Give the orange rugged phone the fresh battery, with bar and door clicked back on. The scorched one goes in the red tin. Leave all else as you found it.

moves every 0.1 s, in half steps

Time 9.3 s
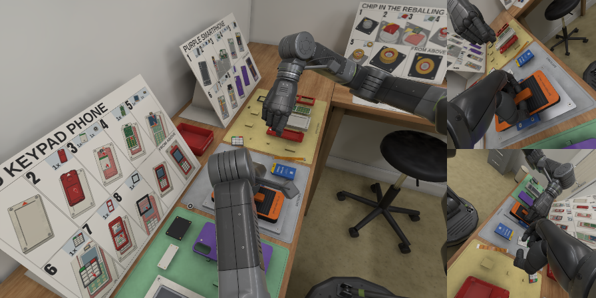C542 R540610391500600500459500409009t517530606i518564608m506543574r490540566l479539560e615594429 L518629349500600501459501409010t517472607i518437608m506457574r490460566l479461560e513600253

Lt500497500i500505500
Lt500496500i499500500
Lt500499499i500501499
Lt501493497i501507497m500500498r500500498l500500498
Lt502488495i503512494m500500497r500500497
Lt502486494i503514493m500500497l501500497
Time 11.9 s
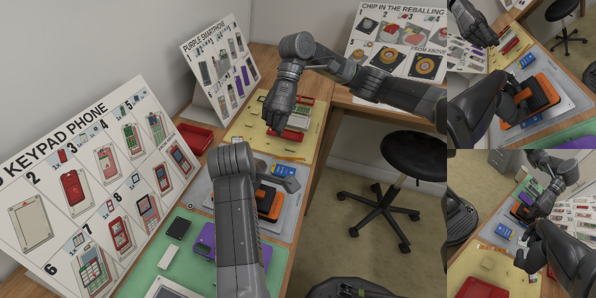C542 R540610391500600500459500409009t517530606i518564608m506543574r490540566l479539560e615594429 L518624348500600501459501409007t520469607i518439608m506455563r490457556l478458551e513597253

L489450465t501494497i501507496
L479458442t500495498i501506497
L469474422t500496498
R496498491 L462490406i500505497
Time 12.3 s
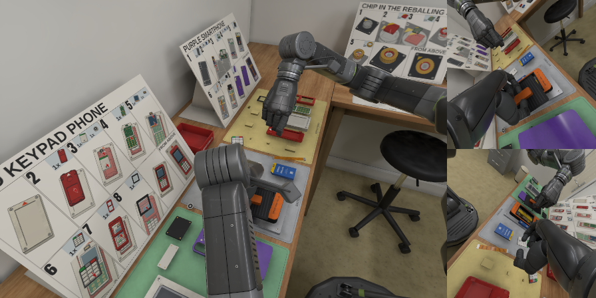C542 R540609391500600500459500409009t517530606i518564608m506543574r490540566l479539560e615594429 L513617336500600501459501409007t520469607i518439608m506455563r490457556l478458551e512594244

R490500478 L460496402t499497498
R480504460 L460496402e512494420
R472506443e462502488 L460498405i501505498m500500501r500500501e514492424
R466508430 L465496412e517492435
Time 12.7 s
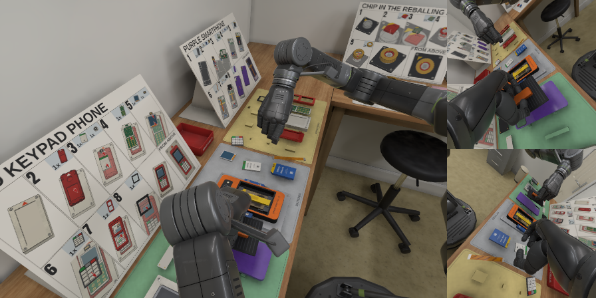C542 R536611382500600500459500409009t517530606i518564608m506543574r490540566l479539560e610595427 L505617316500600501459501409007t519469607i518439608m506455563r490457556l478458551e515593228

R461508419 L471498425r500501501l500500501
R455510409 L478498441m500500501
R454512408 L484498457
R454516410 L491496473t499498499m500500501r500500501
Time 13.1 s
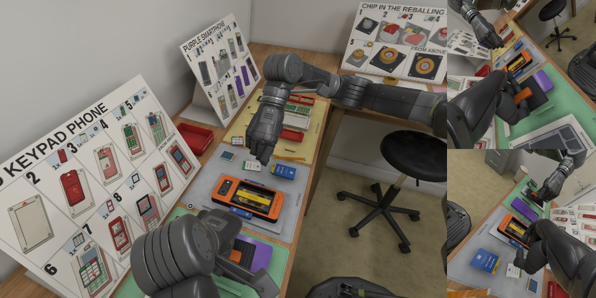C542 R526613364500600500459500409009t517530606i518564608m506543574r490540566l479539560e597596421 L500617305500600501459501409007t519469607i518439608m506455564r490458557l478458552e518593219

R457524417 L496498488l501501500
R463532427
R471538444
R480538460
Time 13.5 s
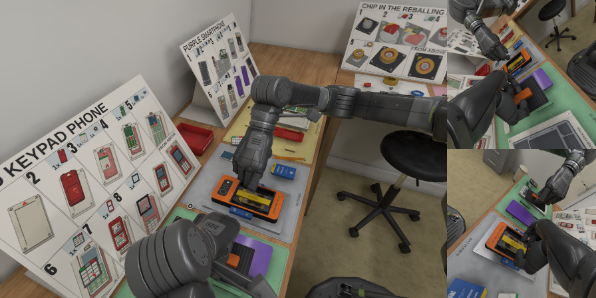C542 R519620351500600500459500409009t517530606i518564608m506543574r490540566l479539560e587600413 L500617304500600501459501409007t519470607i518439608m506455564r490458558l479459552e518593218

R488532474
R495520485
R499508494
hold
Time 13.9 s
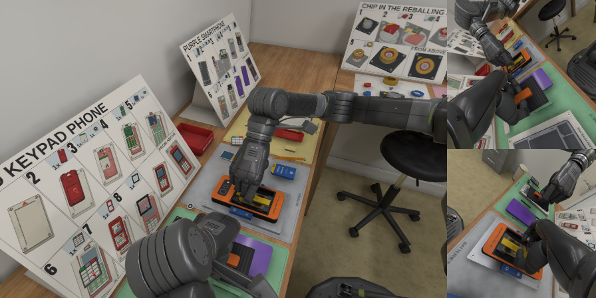C542 R518624348500600500459500409009t517530606i518564608m506543574r490540566l479539560e586602410 L500617304500600501459501409007t519470607i518439608m506455564r490458558l479459552e518593218

hold
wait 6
R503498502 L503498502
hold
hold
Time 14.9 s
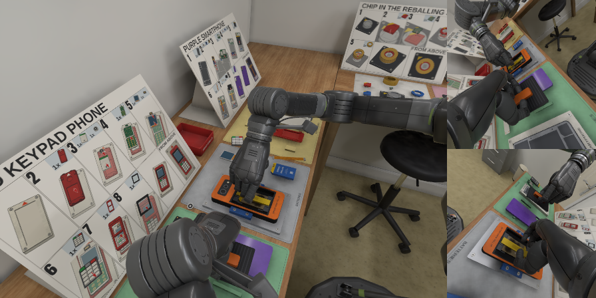C542 R518624348500600500459500409009t517530606i518564608m506543574r490540566l479539560e586602411 L500617304500600501459501409007t519470607i518439608m506455564r490458558l479459552e518593218

hold
R502508501
R501518503 Lt498498498m500500501l500500501
R502524504501500498500
R503518502
